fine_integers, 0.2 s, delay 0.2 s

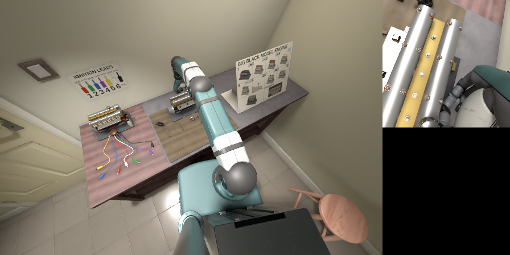R 705 99 1000, -5 -60 -80, 9 80 -60, 1, tips 17 34 106, 19 56 108, 6 44 69. Base. Head -9 60. Camera 6 163 1709, 49 -8 -87, -16 -99 0
70545,9907,100012,-1598,-29603,9842,75,1731,3410,10555,1858,5602,10783,644,4369,6877,0,0,0,-1576,10459

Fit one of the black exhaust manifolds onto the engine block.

70543,9911,100027,-1598,-29602,9845,847,1723,2869,10546,1764,6066,10763,637,4368,6864,2,0,2,-1573,10460
